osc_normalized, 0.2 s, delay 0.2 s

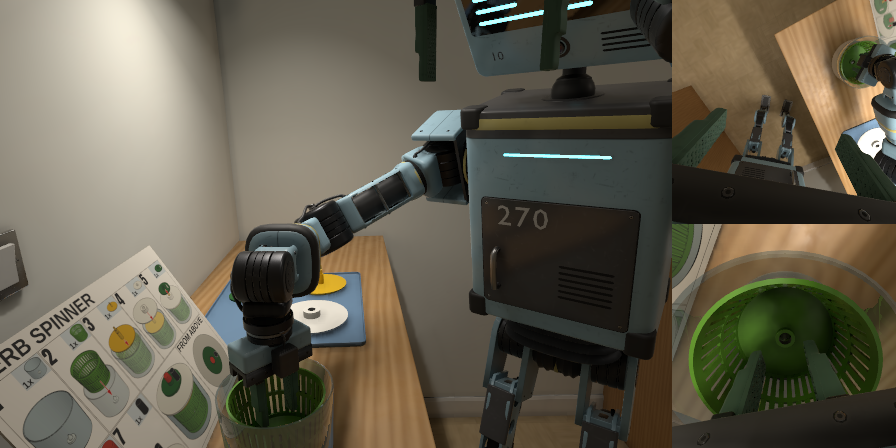R 575 -227 74, 1 0 -100, -99 12 -1, 40. L 485 30 531, 1 0 -100, 0 -100 0, 110. Base. Camera 915 214 493, -72 -65 -25, -66 75 -5

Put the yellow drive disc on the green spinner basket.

[-0.197, -0.154, 0.101, -0.001, -0.003, 0.052, 0.28, 0.000, 0.000, 0.000, 0.000, 0.000, 0.000, -1.00, 0.000, 0.000, 0.000]
